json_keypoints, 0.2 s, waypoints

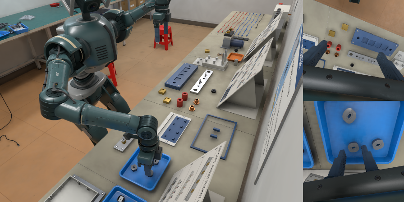R 519 -406 43, -1 0 -100, -12 99 0, 35. L 344 172 322, 0 0 -100, 0 100 0, 110. Base. Camera 740 -846 725, -33 73 -60, 92 40 -3
{"right": {"points": [519.6, -406.5, 163.5, 522.2, -433.6, 43.5, 515.5, -379.4, 43.5]}, "left": {"points": [344.2, 172.1, 441.9, 344.2, 236.9, 321.8, 344.4, 106.9, 321.9]}, "base": [0.0, 0.0, 0.000]}

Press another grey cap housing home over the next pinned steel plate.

{"right": {"points": [519.2, -406.7, 158.5, 521.8, -433.9, 38.6, 515.2, -379.7, 38.5]}, "left": {"points": [344.4, 171.6, 441.4, 344.3, 236.4, 321.3, 344.5, 106.4, 321.5]}, "base": [0.5, -0.5, 0.000]}
